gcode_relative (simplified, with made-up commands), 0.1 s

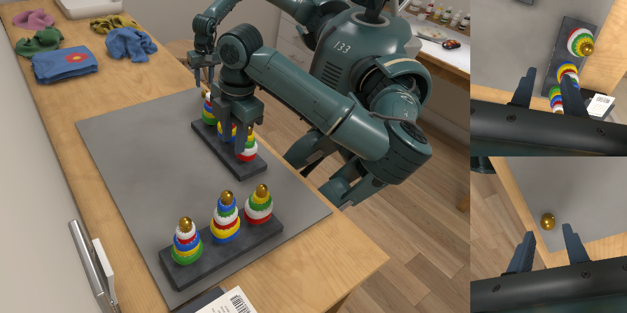R 449 -243 71, 0 0 -100, 96 29 0, 39. L 446 302 255, 0 0 -100, -44 90 0, 35. Base. Camera 558 804 700, -17 -70 -69, -98 17 6

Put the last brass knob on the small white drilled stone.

T1 G91 G1 X0.0 Y0.0 Z0.0 A-0.1 B0.0 C0.3 S39.2
